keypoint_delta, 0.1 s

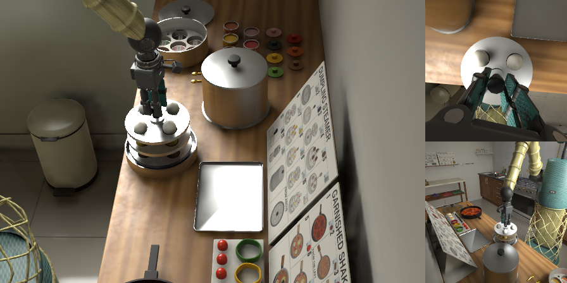R -215 1159 1346, 0 100 2, -25 2 -97, 31. Camera 1348, -3 70 72, 100 5 0

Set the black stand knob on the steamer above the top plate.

R502499499498501464499500532
